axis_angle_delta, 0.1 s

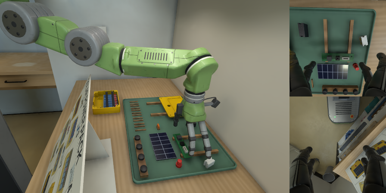R 378 -91 962, 0 0 -100, 0 100 0, 126, tips 18 -74 147, 18 74 147, -18 74 147, -18 -74 147. L 600 507 861, 4 5 -100, 76 -65 0, 126, tips 19 98 131, 18 -104 128, -18 -69 146, -18 69 147. Base. Camera 726 86 1237, -53 69 -49, 78 63 5

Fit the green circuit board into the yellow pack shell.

right position: 0.0 0.0 0.0
left position: 0.0 0.0 -0.3; thumb: 0.0 0.0 0.0; index: 0.0 0.0 0.0; middle: 0.0 0.0 0.0; ring: 0.0 0.0 0.0
base: 0.0 0.0 0.0
